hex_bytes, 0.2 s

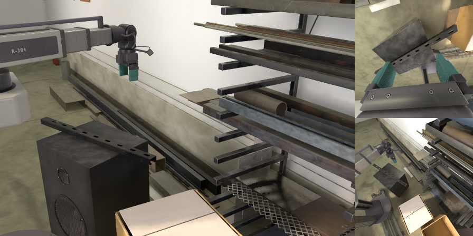R -210 389 1463, 0 100 0, 53 0 -85, 94. Camera 1256, 0 37 93, 100 -1 0

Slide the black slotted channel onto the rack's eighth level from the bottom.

800800906800800800000
